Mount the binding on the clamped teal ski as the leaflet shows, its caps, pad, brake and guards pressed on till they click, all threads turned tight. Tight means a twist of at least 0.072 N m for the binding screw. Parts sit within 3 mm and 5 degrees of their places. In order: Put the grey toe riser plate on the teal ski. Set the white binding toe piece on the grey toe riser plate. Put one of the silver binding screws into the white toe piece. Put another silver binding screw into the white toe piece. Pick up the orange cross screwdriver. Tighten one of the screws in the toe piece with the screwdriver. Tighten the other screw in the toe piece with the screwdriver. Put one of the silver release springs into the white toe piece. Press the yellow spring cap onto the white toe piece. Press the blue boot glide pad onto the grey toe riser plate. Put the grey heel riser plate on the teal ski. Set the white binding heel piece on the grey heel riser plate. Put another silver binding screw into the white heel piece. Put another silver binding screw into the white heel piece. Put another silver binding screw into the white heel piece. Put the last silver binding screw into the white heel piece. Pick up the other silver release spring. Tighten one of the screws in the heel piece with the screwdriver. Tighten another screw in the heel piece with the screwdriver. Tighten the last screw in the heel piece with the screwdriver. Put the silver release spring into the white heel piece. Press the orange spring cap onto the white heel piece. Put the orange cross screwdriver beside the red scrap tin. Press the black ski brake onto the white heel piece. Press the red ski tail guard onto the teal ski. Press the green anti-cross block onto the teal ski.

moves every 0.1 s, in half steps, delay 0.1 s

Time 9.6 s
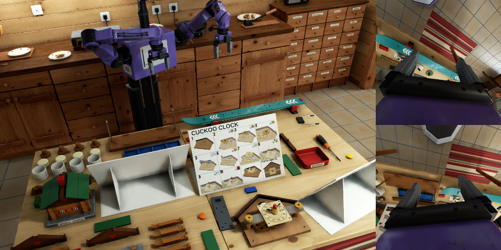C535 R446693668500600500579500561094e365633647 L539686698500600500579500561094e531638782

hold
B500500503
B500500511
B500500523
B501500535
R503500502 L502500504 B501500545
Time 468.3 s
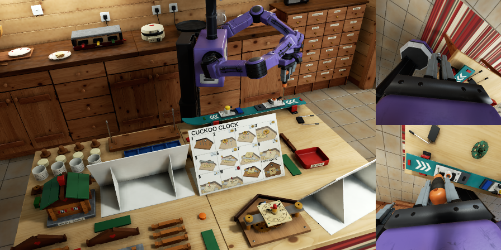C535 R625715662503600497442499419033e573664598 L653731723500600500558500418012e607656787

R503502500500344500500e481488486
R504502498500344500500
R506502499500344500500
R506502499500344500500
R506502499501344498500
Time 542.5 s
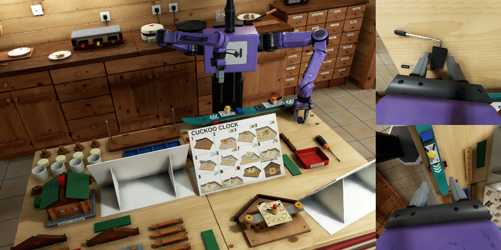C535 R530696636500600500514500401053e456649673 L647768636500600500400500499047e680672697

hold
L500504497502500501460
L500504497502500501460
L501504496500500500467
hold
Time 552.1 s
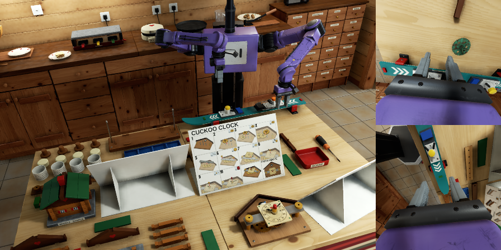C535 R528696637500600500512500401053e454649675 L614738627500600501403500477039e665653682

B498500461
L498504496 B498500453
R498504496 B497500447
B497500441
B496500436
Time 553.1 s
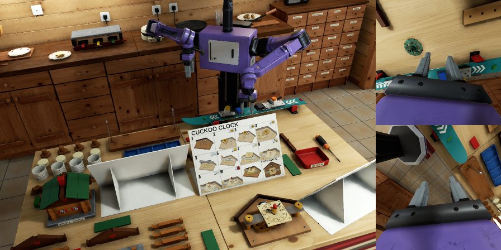C535 R486696660500600500470500405053e436649725 L561738615501600500402500519039e630653644

B496501417
B496501417
B495501417
L506502495502500501500 B495501419
B496501421
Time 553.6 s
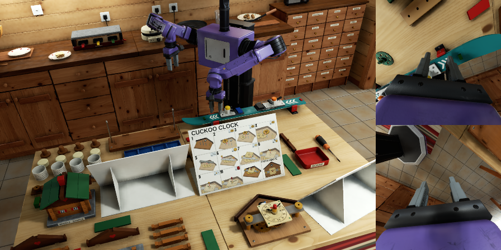C535 R462697688501600500442500419053e437649764 L519738622502600500412501548039e598653628

R527492491 B496501424
L517504490 B496501429
B496501433
B497501437
R494504498 B497501442
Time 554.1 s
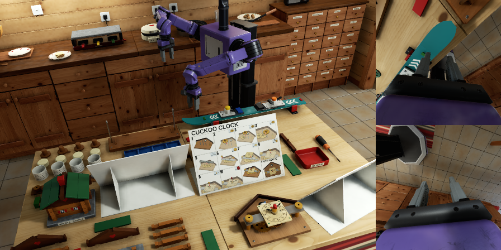C535 R453696717500600500422500438053e448647796 L489738638501600501429500571039e568654622

B498501448
L506500495 B498501456
B498501463
B498501470
B499501478
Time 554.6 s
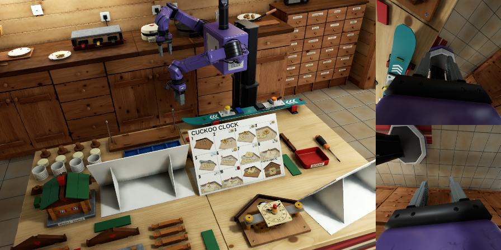C535 R450696737500600500411500454053e460647815 L470738653501600500444500583039e545654622

L501502496 B500501486
R500500493
B503501498
B508501500
B515501499
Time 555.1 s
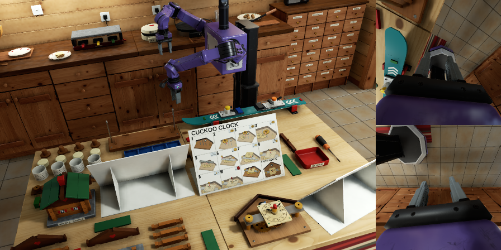C535 R449696742500600500409500458053e461647819 L466738657501600500447500585039e539654623

R495504496 L498504496 B522501497
B529500494
B535500492
B541500493
B546500494
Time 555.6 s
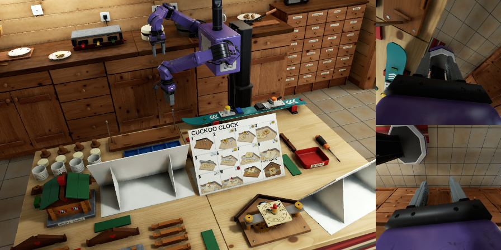C535 R437696737500600500410500457053e450647815 L455738652501600500446500584039e529654619

B550499493
B555499494
B559499496
B563499497
B566499496
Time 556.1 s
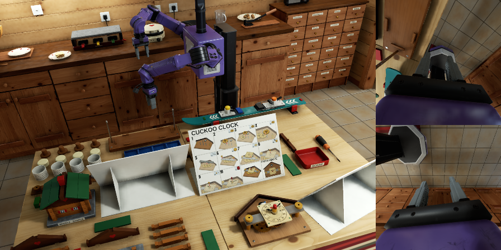C535 R410696730500600500410500457053e423647807 L427738644501600500447500585039e501654611

B569499498
B571499499
B572499499
L510490520497500500500 B573499499
B573499500
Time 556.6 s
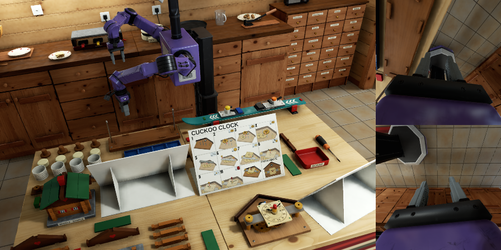C535 R372696718500600500409501458053e388648802 L390739633501600501447500585039e464652602

L502504494 B572499502
B571499502
B570499502
B568499502
B564500502
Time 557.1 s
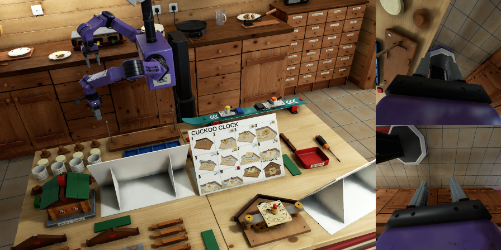C535 R335696707500600500409501458053e351648792 L352739622501600501447500585039e426652591

B561500502
B556500501
B553500501
B548500501
B543500500
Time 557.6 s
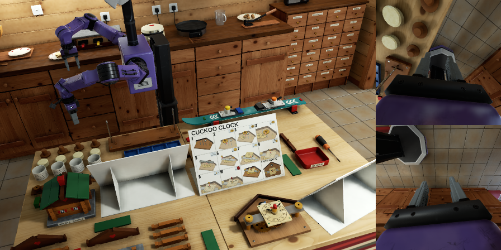C535 R306696699500600500409500458053e319648781 L323738614501600500447500585039e393652582

B537500500
B530500500
B524500500
B518500500
B512500500
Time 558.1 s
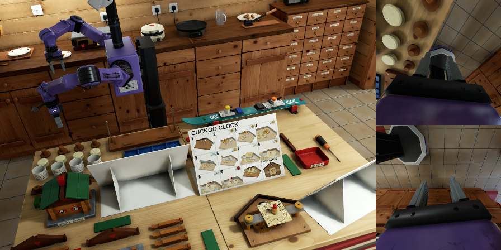C535 R287696693500600500409500458053e301648776 L304738608501600500447500585039e375652577

hold
B501500503
B501500508
B503500515
B505500521
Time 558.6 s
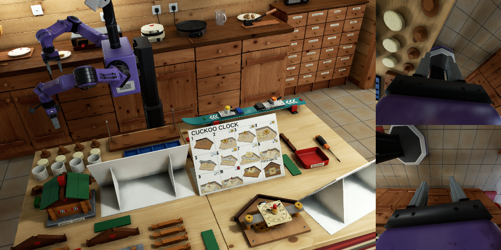C535 R284696692500600500410500457053e297648774 L302738607501600500446500584039e373652576

B506500528
B507500534
B508500540
B510500545
R500500497 L501500498 B511500550
